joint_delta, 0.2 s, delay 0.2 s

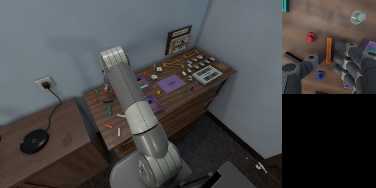R joints 4 57 -6 72 -10 61 51, 730 -91 55, 0 0 -100, 20 -98 0, 21, tips 0 -23 176, 30 21 178, 0 21 178, -30 21 178. Torso joints 818. Base. Camera 4 114 844, 54 -36 -76, -55 -83 0

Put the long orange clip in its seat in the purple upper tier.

R501528502495510473508499t500500500i500500500m500500500r500500500 B500500500
